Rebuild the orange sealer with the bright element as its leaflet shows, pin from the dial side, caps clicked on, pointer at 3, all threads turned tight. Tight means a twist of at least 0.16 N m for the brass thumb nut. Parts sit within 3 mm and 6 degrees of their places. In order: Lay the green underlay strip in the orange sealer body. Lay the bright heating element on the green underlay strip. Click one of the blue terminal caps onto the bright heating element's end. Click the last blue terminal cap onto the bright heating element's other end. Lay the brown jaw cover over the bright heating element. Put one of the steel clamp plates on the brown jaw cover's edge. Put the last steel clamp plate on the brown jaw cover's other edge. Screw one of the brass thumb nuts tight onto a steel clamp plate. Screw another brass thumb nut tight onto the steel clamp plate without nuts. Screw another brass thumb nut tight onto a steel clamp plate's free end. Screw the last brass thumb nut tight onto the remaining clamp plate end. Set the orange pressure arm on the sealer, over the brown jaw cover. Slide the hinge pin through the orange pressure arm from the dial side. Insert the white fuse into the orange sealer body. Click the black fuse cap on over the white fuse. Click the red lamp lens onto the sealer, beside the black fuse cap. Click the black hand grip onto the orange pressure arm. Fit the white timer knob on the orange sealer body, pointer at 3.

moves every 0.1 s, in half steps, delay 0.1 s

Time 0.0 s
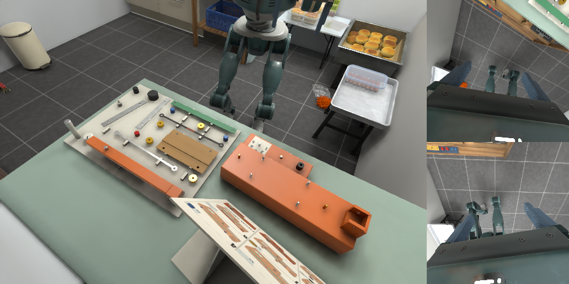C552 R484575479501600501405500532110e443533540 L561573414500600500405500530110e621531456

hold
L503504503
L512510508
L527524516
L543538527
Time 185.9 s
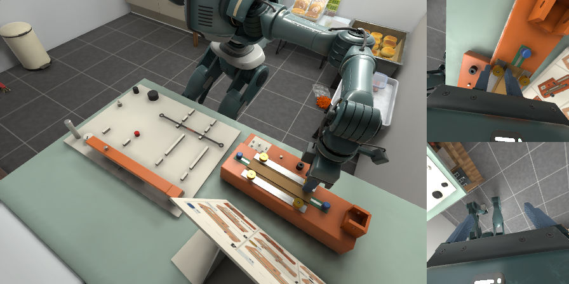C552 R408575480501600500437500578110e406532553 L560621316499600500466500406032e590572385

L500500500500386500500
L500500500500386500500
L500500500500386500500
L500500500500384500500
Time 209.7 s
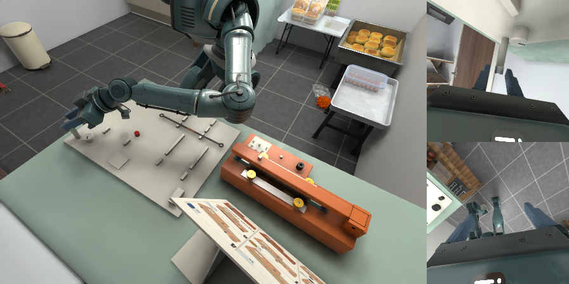C552 R395575486501600500446500584110e401532559 L396619365412546490513501401034e519596360

hold
hold
hold
L500500500
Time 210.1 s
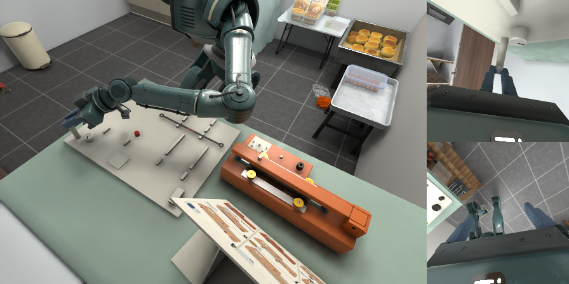C552 R395575486501600500446500584110e401532559 L396620365412546489513501401016e519596360

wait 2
L500492500
L500480500
L500460500
L500444500
L500432500
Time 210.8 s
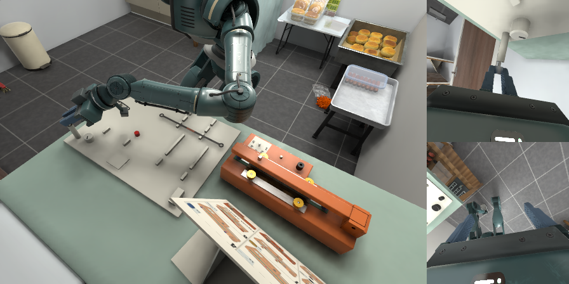C552 R395575486501600500446500584110e401532559 L396616365412547490513501401016e518595359

L503426499502498501500
L521426495512492499500e510464494
L544430489522486500500
L574448482536478500500
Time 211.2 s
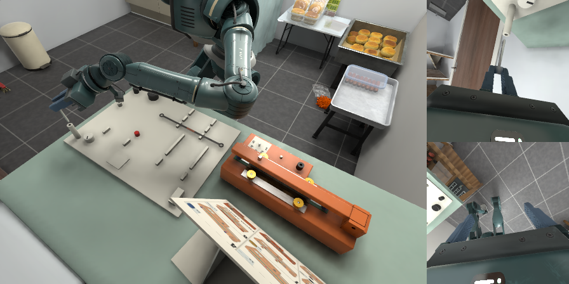C552 R395575486501600500446500584110e401532559 L397601364413547489515505401016e519589358

L596468475545472500500
L605482470550468499500
L607490471552466500500
L606496473552466500500
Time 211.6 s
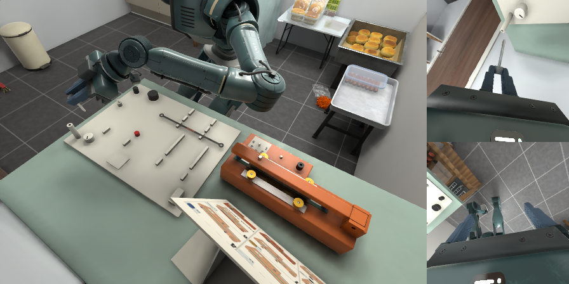C552 R395575486501600500446500584110e401532559 L416593359415551487533533412016e535583359

L608498472552464499500
L611500471549462500500
L611502471549462500500
L608502472549462500500
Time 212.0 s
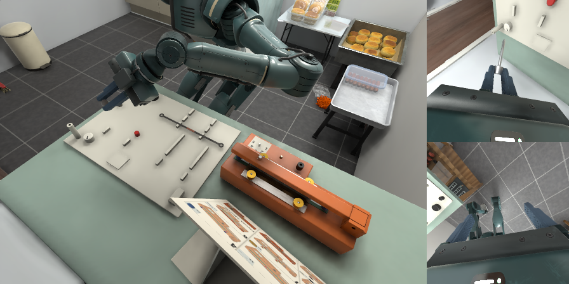C552 R395575486501600500446500584110e401532559 L442592353419557485555564446016e562574370

L606502473547462501500e580470563
L608504472547460501500e574478567
L608504472547460501500e563482566
L609506470547460501500e554480566
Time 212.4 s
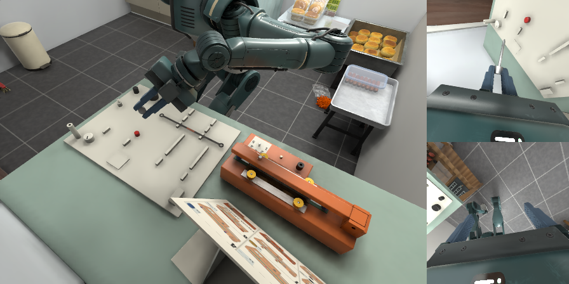C552 R395575486501600500446500584110e401532559 L462593347423562484564575483016e575570380

L608506472547458501500
L608508472544456502500
L608508472542456501500
L608510472542456501500
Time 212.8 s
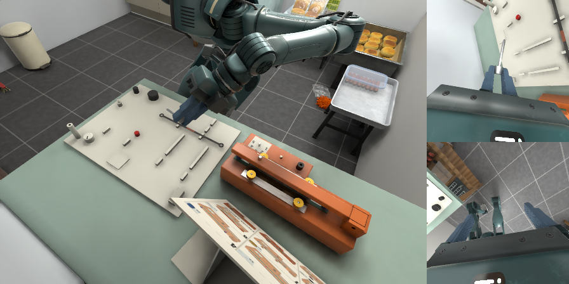C552 R395575486501600500446500584110e400532559 L485594341427566482560574529016e585566394

L608510474541456503500
L608512472541454503500e518488545
L608510472541454503500e511486535
L608510472541452503500e508486529
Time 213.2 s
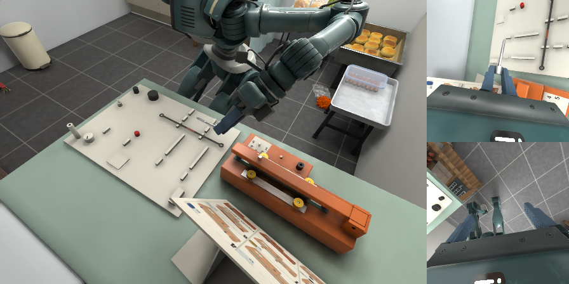C552 R395575486501600500446500584110e401532559 L508596335432571480543560568016e590562405

L608512472538452504500
L608514474537452503500
L608514472537450503500
L607514471537450503500
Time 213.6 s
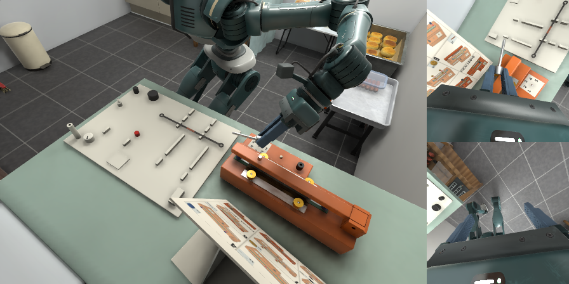C552 R395575486501600500446500584110e401532559 L531599329437575479513537592016e592559411

L607516471536450505500
L608518474533450506500e495494488
L608520474531450505500e495500484
L606520473531448505500
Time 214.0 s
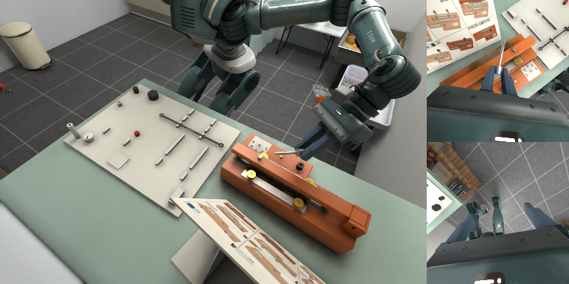C552 R395575486501600500446500584110e401532559 L554602323443579477477511597016e590556410

L604520472533448506500
L604524472531448505500
L603530474529450504500
L597536477527452505500
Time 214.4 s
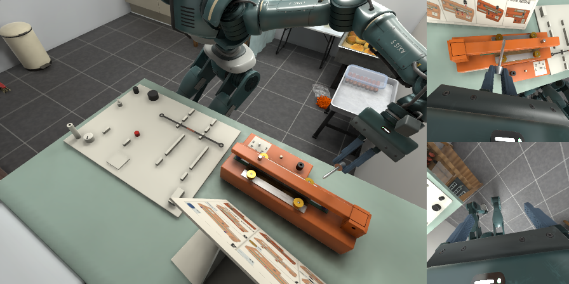C552 R395575486501600500446500584110e401532559 L576607317448582476443487581016e588556403

L582540481522460505500
L549538487513476502500
L520530492504488500500
L504516497
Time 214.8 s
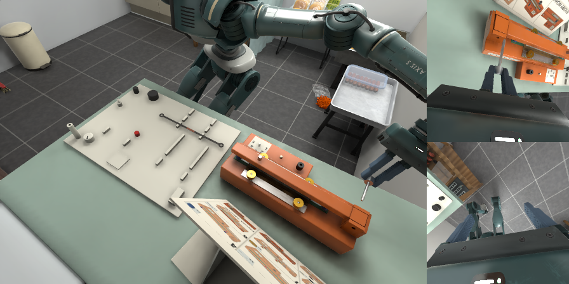C552 R395575486501600500446500584110e401532559 L593615313452585476424474559016e583563392

hold
hold
L500500500
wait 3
L501500503
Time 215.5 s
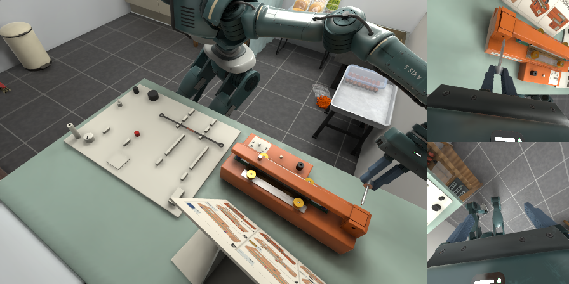C552 R395575486501600500446500584110e401532559 L593617312453585475422474557016e583564392

hold
hold
hold
hold
L499504497502500501500
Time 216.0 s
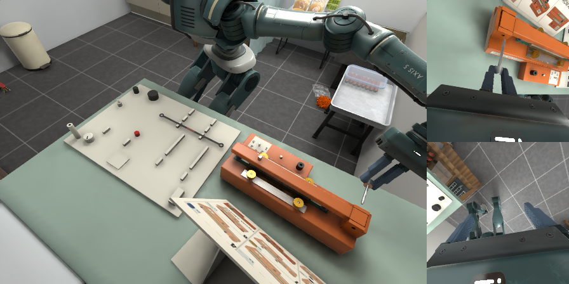C552 R395575486501600500446500584110e401532559 L593617313453585475422474557016e584563392

L497508496
L497512496
L497510496
L496506494500498500500
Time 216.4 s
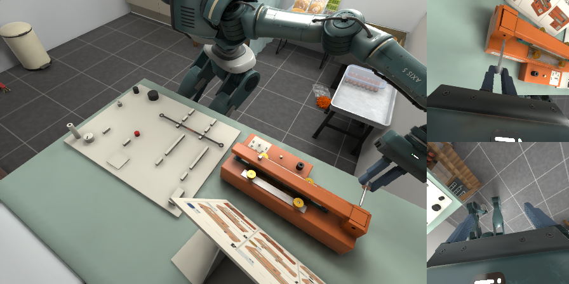C552 R395575486501600500446500584110e401532559 L593619312453585476423473557016e583564391

L494502490
L493500492
L493500492
L494500490
